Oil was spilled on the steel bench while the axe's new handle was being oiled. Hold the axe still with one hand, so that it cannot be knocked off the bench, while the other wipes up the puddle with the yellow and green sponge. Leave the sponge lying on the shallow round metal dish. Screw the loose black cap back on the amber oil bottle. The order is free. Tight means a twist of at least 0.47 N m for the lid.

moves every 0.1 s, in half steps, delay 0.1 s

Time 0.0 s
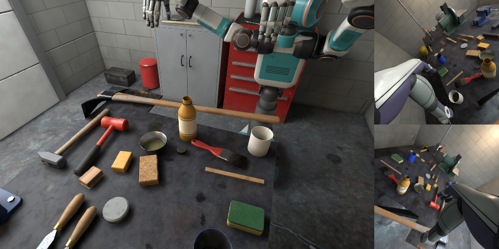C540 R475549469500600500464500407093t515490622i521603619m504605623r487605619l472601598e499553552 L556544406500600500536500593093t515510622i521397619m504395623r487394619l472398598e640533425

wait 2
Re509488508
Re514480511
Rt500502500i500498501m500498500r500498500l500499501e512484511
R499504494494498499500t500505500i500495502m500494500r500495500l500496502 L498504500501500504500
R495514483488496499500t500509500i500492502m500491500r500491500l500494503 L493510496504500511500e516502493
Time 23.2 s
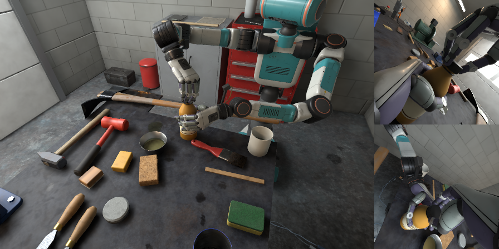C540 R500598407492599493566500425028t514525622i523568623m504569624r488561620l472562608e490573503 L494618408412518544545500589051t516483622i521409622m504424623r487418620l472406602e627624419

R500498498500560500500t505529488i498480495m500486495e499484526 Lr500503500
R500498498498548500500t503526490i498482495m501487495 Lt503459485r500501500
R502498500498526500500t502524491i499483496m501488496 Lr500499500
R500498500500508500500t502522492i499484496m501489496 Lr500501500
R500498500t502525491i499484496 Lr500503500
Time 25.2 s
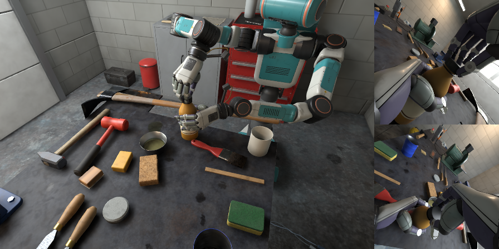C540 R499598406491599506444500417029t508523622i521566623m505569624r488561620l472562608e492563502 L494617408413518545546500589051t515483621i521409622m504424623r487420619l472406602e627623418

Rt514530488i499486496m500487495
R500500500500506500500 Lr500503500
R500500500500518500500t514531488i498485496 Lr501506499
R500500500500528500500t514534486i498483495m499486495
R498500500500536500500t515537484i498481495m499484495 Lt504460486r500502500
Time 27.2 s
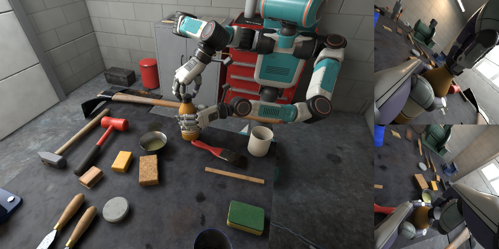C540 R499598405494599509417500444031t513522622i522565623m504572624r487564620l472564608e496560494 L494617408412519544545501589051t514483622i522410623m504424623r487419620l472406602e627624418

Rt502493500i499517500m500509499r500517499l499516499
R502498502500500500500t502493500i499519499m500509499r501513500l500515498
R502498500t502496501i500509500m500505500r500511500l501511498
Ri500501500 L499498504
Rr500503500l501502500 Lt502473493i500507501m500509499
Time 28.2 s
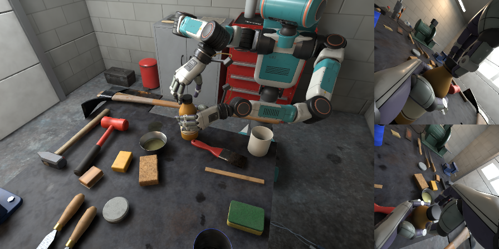C540 R499598406494599509417500445055t514512622i521582623m504582623r487583620l472584606e496560494 L494618408412518544545500589055t516486622i521410622m504422623r487418620l472406602e627624419

Lt501501500i500497500m500496500r500496500l500497499
Lt500506500i500494499m500490500r500492500l500495497
Lt500512500i500491498m500485500r500489500l500495497
Lt499516499i501489496m500485499r500489500l500496498
Lt499514499i501491497m500486499r500489500
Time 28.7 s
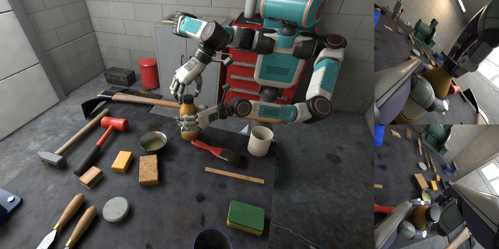C540 R499598406494599509417500445055t514512622i521582623m504582623r487583620l472584606e496560494 L494618408412518544545500589075t516495622i521401620m504410623r487408620l472400599e627624419

Lt499511500i501496499m500488500r500489500l500499499
Lt500507500i500501500m500491500r500494500
Lr500497500
Lr500498499
Lt500501500
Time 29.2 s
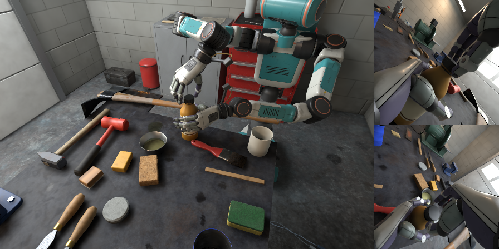C540 R499598406494599509417500445055t514512622i521582623m504582623r487583620l472584606e496560494 L494618408412518544545500589093t515509622i521397619m504395623r487397620l472399599e627624419

hold
L502500500
R500498502i500501501m500501500l500501500
R500492502 L504498499
R502486500e504488501 L504498499
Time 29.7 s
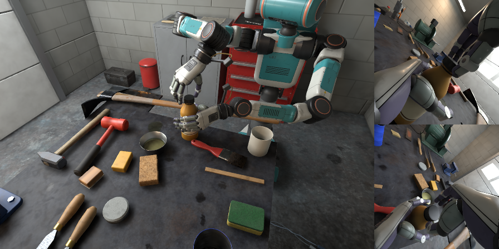C540 R499598406494599509417500445055t514512622i521583623m504582623r487583620l472584606e496560494 L495618408412518544545500589093t515510622i521397619m504395623r487395619l472399599e627625419

R502484500 L504498499
R502482500
R500484502 L502500498
R500484500
R502484500
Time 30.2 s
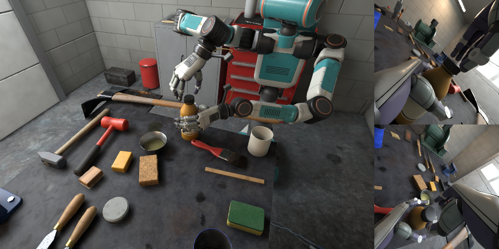C540 R499594406494599509417500445056t514512622i521583623m504583623r487583620l472585606e497558494 L495618407412518544545500589093t515510622i521397619m504395623r487395619l472399599e628624418

R502484500 L504498499
R500482502 L513492495
R500482502 L525484489499500496500
R502482500 L538470483494498489500
R502484498t501496500i500503500m500503500r500504500l500503499 L550460476490496480500
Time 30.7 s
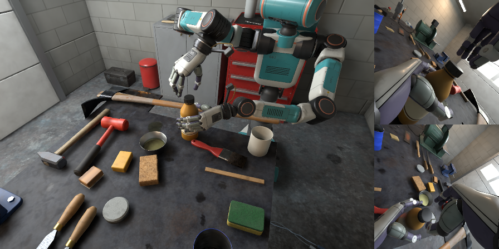C540 R499590406494599509417500445056t514512622i521583623m504583623r487583620l472585606e497557493 L498616406412519544545500589093t515510622i521397619m504395623r487395619l472399599e631623416

R502486498t501493500i500507499m500507500r500508500l500506498 L561450472487496473500
R506488491t500490500i500510499m500510500r500510500l500508497 L567446475486496468500t500497500i500502501m500503500r500504500l500502501
R513494476500498498500t500489500i500511498m500511500r500511500l500508497 L571456490487496467500t500493500i500505502m500506500r500507500l500504502
R524504456498496498500t500490500i500509498m500510500r500509500l500508497 L578470510489496465500t500490500i500508502m500509500r500510500l500506503
R533512429496494499500r500506500e530496445 L583488532491496463500t500489500i500508502m500511500r500511500l500506503
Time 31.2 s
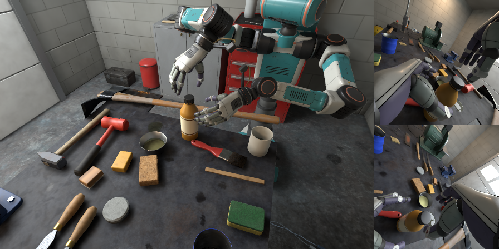C540 R501587403494599509417500444075t515503622i521593622m504593623r487593620l472592603e499555490 L515605400419545537541499591093t515507622i521399620m504397623r487398619l472401600e644605406

R543516411494494499500e541498431 L587500551493496464500t500495500i500508502m500505500r500506500l500505502
R548522406493492496500e543506429 L590506558495496464500t500495500i500506501m500505500r500504500l500505502
R548526406489488496500e540514435 L588508557496498462500i500506501m500501500l500501501
R546530407485486495500e534524444 L586506559494498462500t500501500i500502500l500499500
R548534410481484494500e531526451 L585504561494496462500t500499500m500502500l500497499
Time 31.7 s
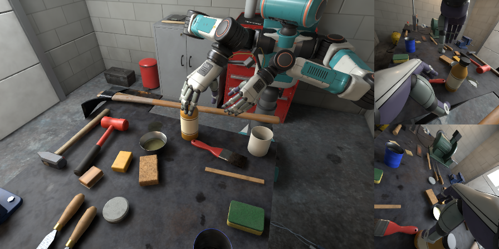C540 R512592380497600503422499438087t515496622i521598621m504599623r487599620l472597601e510556473 L540606411437572529535493593073t515497622i521410622m504407623r487408619l472408603e656591402

R547538412477480493500 L585504561493496464500t500499500i500499500l500502501
R547540412475478493500 L584504558493496464500m500502500
R547542414473478492500 L580504556495494464500
R547542414473478492500 L569504549496494471500
R547544414473478490500 L548502537496496479500
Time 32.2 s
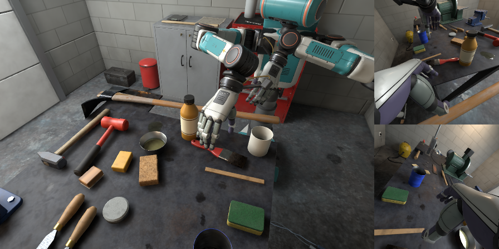C540 R525603354504599484434491426087t515496622i521598621m504599623r487599620l472598601e517566461 L564607426463591521527488596071t516495622i521410622m504409623r487409619l472409604e660578402

R547544412471480490500 L526500524499498485500
R545544411471480492500e543550460 L510500512
R545542413473478492500e556546457
R543538419475480493500e566552457
R537534430477484493500
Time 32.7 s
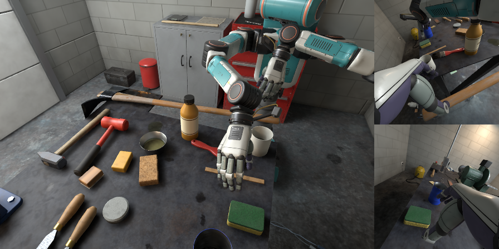C540 R538615330518591463448477417087t515496622i521598621m504599623r487599620l472598601e529579449 L572608432473594519523487596070t516495622i521410622m504409623r487409619l472409604e659574403

R525524450485488495500
R512514470490492498500
hold
R500500498
hold
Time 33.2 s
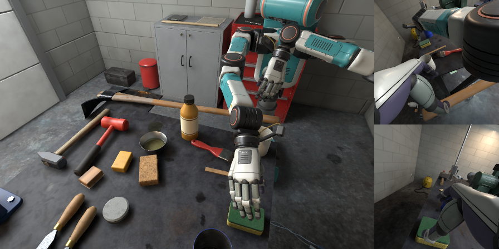C540 R544620317525586455456469416087t515496622i521598621m504599623r487599620l472598601e543588442 L572608432473594519523487596070t516495622i521410622m504409623r487409619l472409604e659574403

hold
R500508500
R498520500
R498532500
R498538498
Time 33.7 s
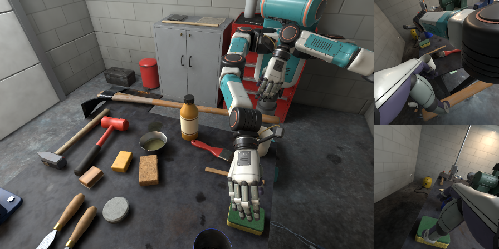C540 R544622317525586455456469416087t515496622i521598621m504599623r487599620l472598601e544589442 L572608432473594519523487596070t516495622i521410622m504409623r487409619l472409604e659574403

R498542500
R500540500
R500536500
R500534500
R500528500
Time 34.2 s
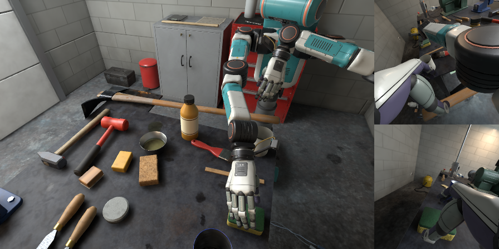C540 R544633317525586455456469416087t515496622i521598621m504599623r487599620l472598601e548595441 L572608432473594519523487596070t516495622i521410622m504409623r487409619l472409604e659574403

R502522502
R499510504502500498500
R499502506
R504500509506500499500
R503502513510498500500i500498501l500499501
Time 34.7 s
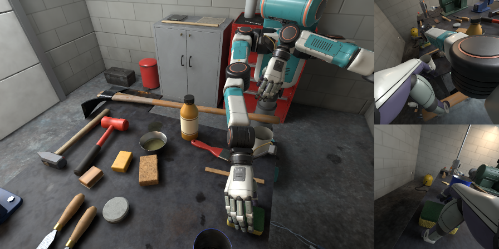C540 R544638317526586456456470416087t515496622i521598621m504599623r487599620l472598601e550598441 L572608432473594519523487596070t516495622i521410622m504409623r487409619l472409604e659574403

R507500516512496501500t500503499i500495501m500496499r500496500l500496502
R506500520516498501500t500507500i500492502m500493500r500492500l500494503
R504500521518498502500t500510500i500490502m500490500r500489500l500492503
R504500519518496504500t500511500i500491501m500489500r500489500l500491503
R505500515517496506500t500510500i500490501m500489500r500489500l500491503
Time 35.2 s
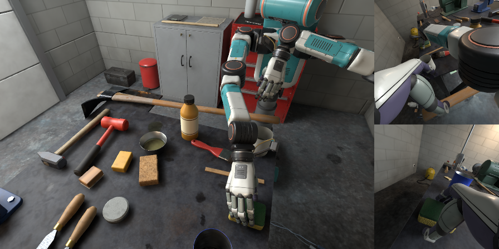C540 R545639323526592469458482411072t515504622i521589623m504591623r487591620l472590604e546595441 L572608432473594519523487596070t516495622i521410622m504409623r487409619l472409604e659574403

R505498513515496505500t500508500i500490500m500489500r500489500
R503500513509498506500t500507500i500496500m500495500r500495500l500494502
R502502511505498507500t500507500i500497500m500495500r500496500l500498501
Rt499507500i500496500m500496500r500496500l500497501
Rt500510498i500492500m500494499r500493500l500495501
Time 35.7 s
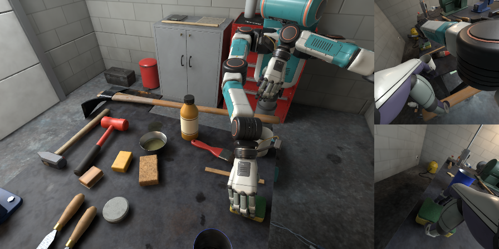C540 R545639326521595478461488409055t516512623i521582623m504582623r488583620l472582606e546593441 L572608432473594519523487596070t516495622i521410622m504409623r487409619l472409604e659574403

Rt501525494i500483498m500490498r500492500l500494501
Rt502536488i499477496m500486497r500492499l501494501
Rt502534489i499479496m500486497r500492499l501494501
Rt501522492i500485497r500492499l500494501
Rt499511497i500489499m500491499r500490500l500492500
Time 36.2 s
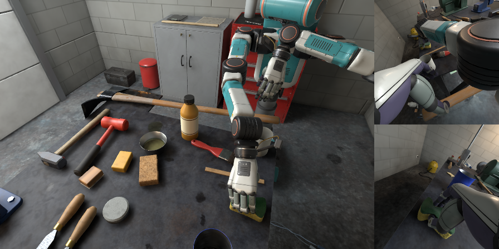C540 R546639326521595478462488409025t518530619i520569622m504573622r487576620l472576607e546593441 L572608432473594519523487596070t516495622i521410622m504409623r487409619l472409604e659574403

Rt499505499i500492499r500490500l500492500
Rt498502500i500494500m500494500r500491500l501493500
Rt498503500m500494500r500491499l501493500
Rt498503500i500496500m500496500
Rt498504499m500496499l500496500
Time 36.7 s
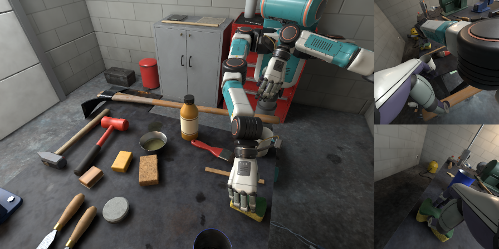C540 R545639326521595478462488409029t518524622i521567623m504568623r487567620l472566608e546593441 L572608432473594519523487596070t516495622i521410622m504409623r487409619l472409604e659574403

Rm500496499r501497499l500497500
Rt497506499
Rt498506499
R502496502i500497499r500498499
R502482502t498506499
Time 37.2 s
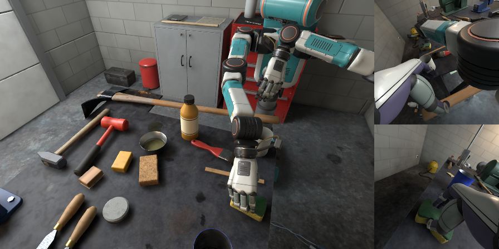C540 R545639326521595478461488409033t518519623i520568623m504567623r487566620l472563608e546593441 L572608432473594519523487596070t516495622i521410622m504409623r487409619l472409604e659574403

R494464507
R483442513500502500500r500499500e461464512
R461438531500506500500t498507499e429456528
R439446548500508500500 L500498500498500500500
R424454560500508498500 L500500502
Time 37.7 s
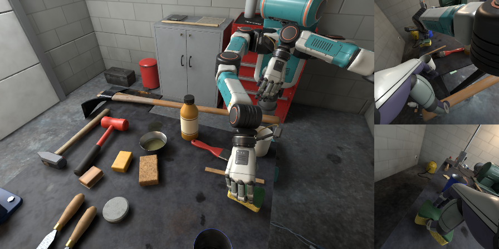C540 R540627331520596478459488410035t517517623i520567623m504567623r487567620l472563608e531584448 L572608432473594519523487596070t516495622i521410622m504409623r487409619l472409604e659574403

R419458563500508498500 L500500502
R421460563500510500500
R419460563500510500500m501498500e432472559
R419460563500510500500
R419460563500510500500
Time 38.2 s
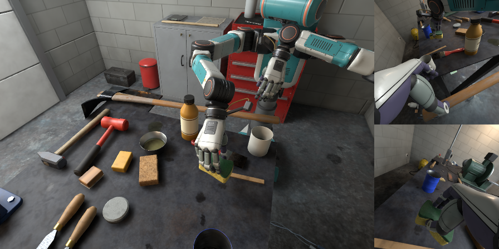C540 R517616348518595476450487414036t517517623i520567623m504567624r487567620l472563608e510578465 L572608432473595518524488596070t516495622i521410622m504409623r487409619l472409604e659573403

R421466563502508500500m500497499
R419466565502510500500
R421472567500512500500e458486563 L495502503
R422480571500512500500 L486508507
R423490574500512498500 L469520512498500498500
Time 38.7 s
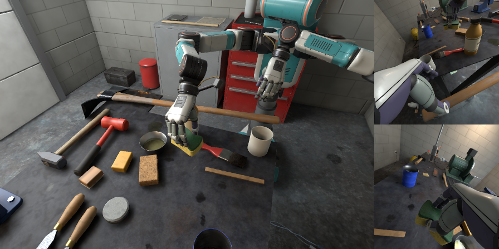C540 R498608364515595474443487419036t517516623i520567623m504567624r487567620l472563608e499575479 L571608432473595519524488596070t516495622i521410622m504409623r487409619l472409604e658574403

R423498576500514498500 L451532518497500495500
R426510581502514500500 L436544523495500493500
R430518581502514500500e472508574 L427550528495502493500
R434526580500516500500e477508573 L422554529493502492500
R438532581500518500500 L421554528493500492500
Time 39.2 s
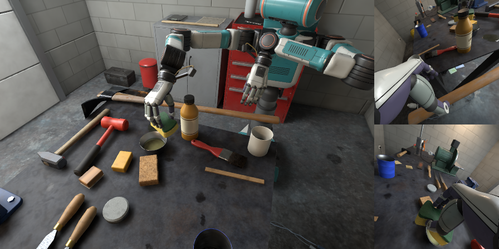C540 R477609385512595473433488427036t517516623i520567623m504567624r487567620l472563608e490577499 L557618437478596516524489597070t516495622i521410622m504409623r487409619l472409604e640576405

R440538581500516500500 L425550527494500491500
R440540581500516500500 L433544525494502491500
R446540572502516500500 L449534520495502493500
R457544560502512500500 L467522513497502495500
R471548541500508500500 L484510507
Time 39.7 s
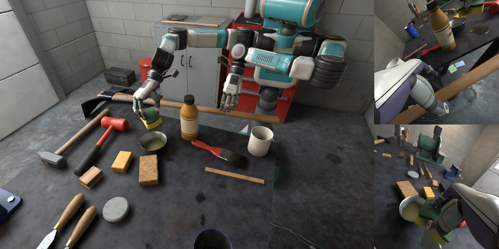C540 R460619407508595471422488439036t517516623i520567623m504567624r487567620l472563608e486582518 L539631444487599511524492597070t516495622i521410622m504409623r487409619l472409604e618580415

R483548525500506500500
R491542512
R497534505
R500522502
hold
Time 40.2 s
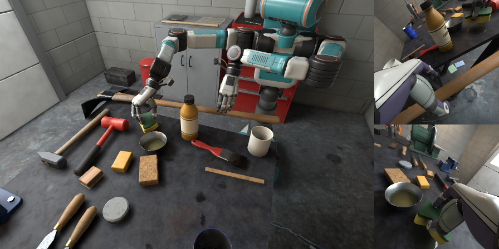C540 R455632414506595471419488442036t517516623i520567623m504567624r487567620l472563608e486586524 L537633444488599511524493597070t516495622i521410622m504409623r487409619l472409604e616580416

hold
hold
L500500500
hold
L500500500
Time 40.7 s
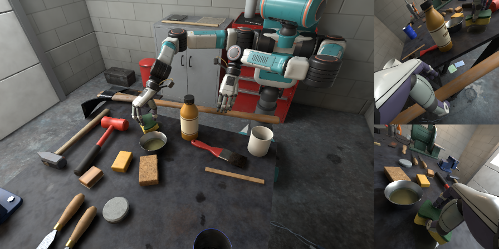C540 R455633414506595471419488442036t517516623i520567623m504567624r487567620l472563608e486587524 L537633444488599511524493597070t516495622i521410622m504409623r487409619l472409604e616580416

L500500500
hold
hold
L500508502t499498500i500504501m500502500r500503500l500502501
L500516502t499497500m500501500r500505500l500503501
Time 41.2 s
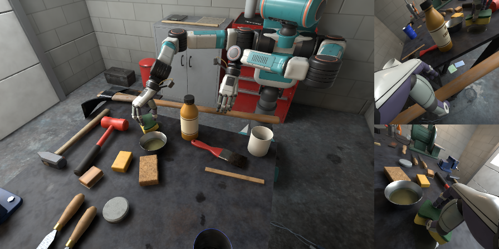C540 R455633414506595471419488442036t517516623i520567623m504567624r487567620l472563608e486587524 L536633444488599511524493597070t516495622i521410622m504409623r487409619l472409604e616580416

L497526504t500494500i500506501m500502500
L497534504t500499500i500501500r500502500l500501500
L497538504t500499500i500499500m500501500
L497536504t500495500i499500500m500502500r500504500l500503501e493532505
L497528505t500501500i500498500r500502500l500497499e495532503
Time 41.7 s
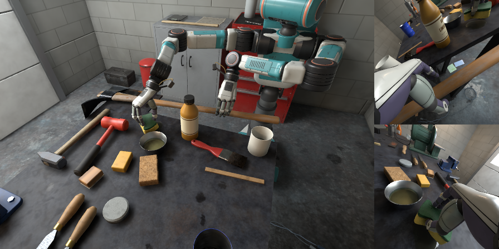C540 R455633414506595471419488442036t517516623i520567623m504567624r487567620l472563608e486586524 L536642445488599511524493597064t515492622i521414623m504411623r487413619l472412604e614586417

L499520504t500498500i500502500m500505500r500505500l500499500
L500510502t500497500m500505500r500505500l500502501
Lt500496500m500505500r500505500l500501501
Li500502500m500505500r500505500l500503501
R500500500 Lt500498500i500502500m500505500r500505500l501504501
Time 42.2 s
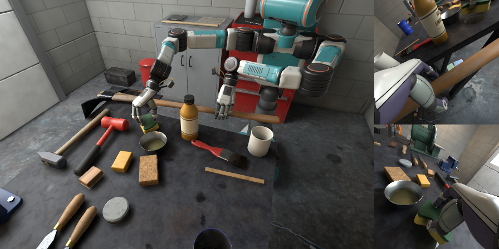C540 R455633414506595471419488442036t517516623i520567623m504567624r487567620l472563608e486586524 L535645446488599511524493597056t515488622i521416623m504417623r487420619l472414605e614589417

R500506500 Lt500498500i500502500m500505500r500505500
R500514502 Lt500498500i500502500m500505500r500505500l500504501
R498520502 Lt500497500i500502500m500505500r500505500l500504501
R498524502 Lt500497500i500502500m500505500r500505500
R500522500 Lt500497500i500502500m500505500r500505500l500504501
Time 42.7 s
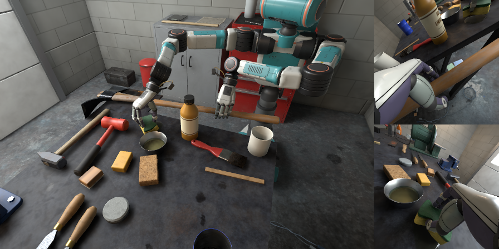C540 R455636414506595471419488442036t517516623i520567623m504567624r487567620l472563608e486587524 L535645446488599511524493597047t515484622i521419623m504425623r487428619l472419607e614589417

R500518500 Lt500497500m500505500r500505500l500504501
R500512502 Lt500497500m500505500r500505500l500505501
Re500494500 Lt500495500i500501500m500505500r500499500l500505501
Lt500495500m500505500l500505500
Lt500495500i500502500m500505500l500504500
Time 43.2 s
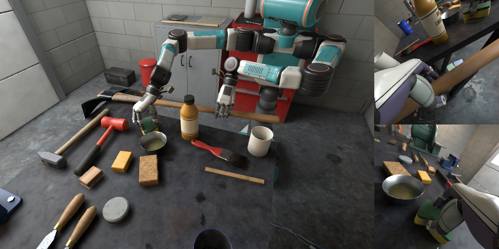C540 R455639414506595471419487442036t517516623i520567623m504567623r487567620l472563608e486587523 L535645445488599511524493597038t515480622i521421623m504432623r487432620l472425608e614589417

R502506500 Lt499500500m500501500l500504500
R513504497 Ll500506500
R527502496 Li500502499m500500499l500506500
R546504504500500498500 Li500505500l500505500
R558504516 Li500506500l501500500
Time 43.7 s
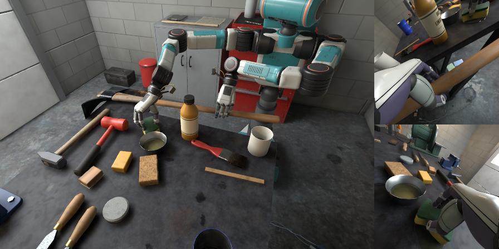C540 R457639413506595471419487442036t517516623i520568623m504567623r487567620l472563608e486587523 L535645446488599511524493597036t515479622i521423623m504433623r487430619l472433608e614589417

R556504526 Li500504500l500499500
R544504532 Li500505500
R524504530 Li500506500
R501504525
R475504513 Li500506500
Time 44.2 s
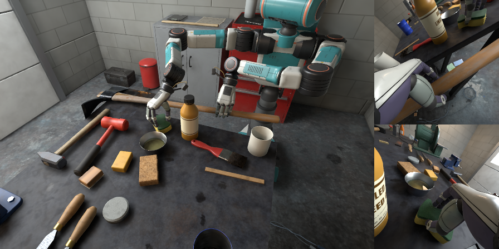C540 R469638419506595470419487442036t517516623i520568623m504567624r487567620l472563608e486588530 L535645446488599511524493597033t515480623i521431623m504433623r487430619l472432608e614589417

R455504501 Lt501495499i500502500
R444504486 Lt501486497i500506499m500503499r500501500l500501500
R444502476 Lt502478494i500510497m500505498r500502500
R457502471 Lt502476493i500513497m500506498r501503499
R476502470 Lr500503499l501502500
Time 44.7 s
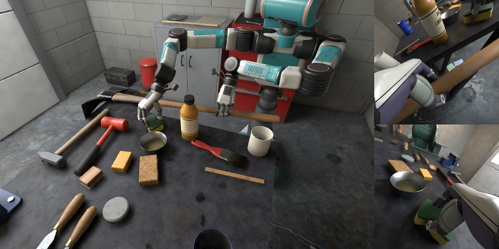C540 R458639417507595471419488442037t518515623i520568623m504567623r487567620l472563608e486588528 L535645446488599510524493597029t515478622i521433623m504434623r487431619l472433608e614589417

R502502480 Li499514497m500507498
R524504491e500494492 Lr500501500
R546504504 Lm500506498
R558502514
R556504526
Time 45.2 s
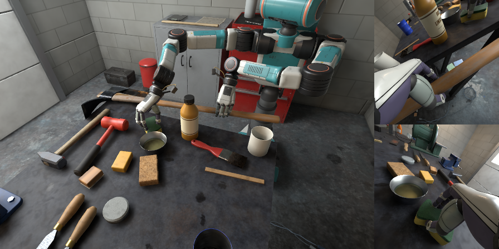C540 R460639413507595471419488442037t517515623i520568623m504567623r487567620l472563608e486587524 L535646446488599511524493597027t515477622i520434623m504435622r487433619l472433608e614589417

R544504532
R524504530
R501504525
R475504513
R455504501 Lr500501500l500502500
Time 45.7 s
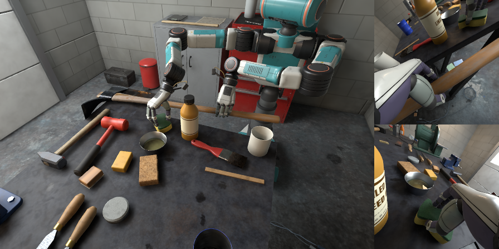C540 R468639420506595470419487442037t518515623i520568623m504567623r487567620l472563608e486588531 L535646446488599511524493597027t515477622i520434623m504435622r488433619l472433608e614589417

R444504486
R444504476
R457502473 Ll500504500
R475502472
R502502480
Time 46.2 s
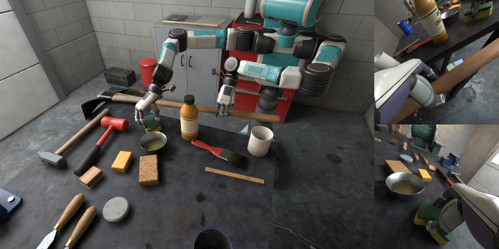C540 R456639416507595471419488442037t518515623i520568623m504567623r487566620l472563608e486588526 L535646446488599511524493597028t515477622i520434623m504435622r488433619l472433608e614589417

R527502489 Lr500502500l500505500
R546502504
R556504516
R554504526
R544504532
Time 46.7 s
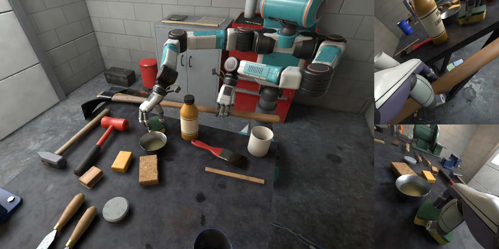C540 R464639415506595471419487442037t517515623i520568623m504567623r487567620l472563608e486588527 L535646446488599511525493597027t515477622i520434623m504435622r487434619l471435608e614589417

R524504530
R501504523 Lt502477493r500502500l501503500
R475504513e500494508
R455504501e499492494
R444504486
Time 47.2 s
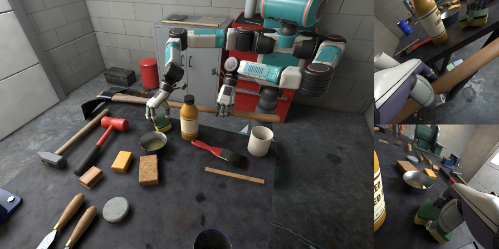C540 R467639420507595471419488442037t518515623i520568623m504567623r487567620l472563608e486588531 L535645446488599511525493597027t515478622i520434623m504435622r487434619l472435608e614589417

R444504476
R457502473 Lm501504499r500503499
R475500474
R487492483
R495478493
